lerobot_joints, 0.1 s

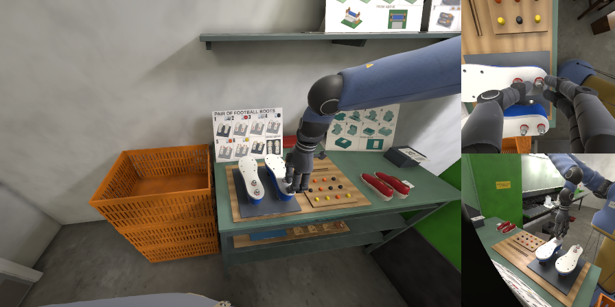R joints 123 24 -117 126 -63 17 -14, 589 -48 159, 0 0 -100, -92 -38 0, 19, tips 0 -22 177, 15 20 178, -15 20 178. Torso joints 663. Base. Camera 136 27 639, 72 29 -64, 37 -93 0
{"j1.pos": 123.1, "j2.pos": 24.5, "j3.pos": -117.1, "j4.pos": 126.1, "j5.pos": -62.8, "j6.pos": 16.9, "j7.pos": -14.0, "grip.pos": 13, "thumb_x.pos": 0.0, "thumb_y.pos": -21.9, "thumb_z.pos": 177.0, "index_x.pos": 15.2, "index_y.pos": 19.9, "index_z.pos": 177.6, "middle_x.pos": -15.2, "middle_y.pos": 20.1, "middle_z.pos": 177.7, "t1.pos": 662.9, "forward.pos": 0.0, "left.pos": 0.0, "turn_left.pos": 0.0}

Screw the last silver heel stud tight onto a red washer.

{"j1.pos": 124.4, "j2.pos": 24.0, "j3.pos": -118.6, "j4.pos": 126.2, "j5.pos": -61.2, "j6.pos": 17.4, "j7.pos": -38.6, "grip.pos": 13, "thumb_x.pos": 0.0, "thumb_y.pos": -21.5, "thumb_z.pos": 176.5, "index_x.pos": 15.2, "index_y.pos": 19.4, "index_z.pos": 177.6, "middle_x.pos": -15.2, "middle_y.pos": 19.7, "middle_z.pos": 177.6, "t1.pos": 662.2, "forward.pos": 0.0, "left.pos": 0.0, "turn_left.pos": 0.0}
